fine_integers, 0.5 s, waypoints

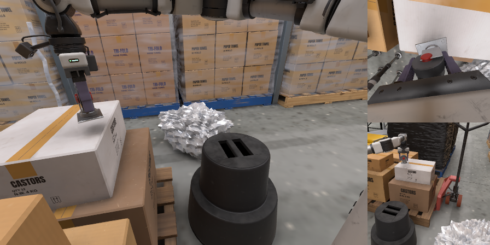R 481 562 672, -1 0 -100, 91 42 0, 63. Camera 35 356 798, 90 -9 -43, -12 -99 -6
48130,56184,67243,-16917,-26402,23,6340

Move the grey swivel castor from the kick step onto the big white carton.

45440,62156,65443,-16945,-26476,-146,4995
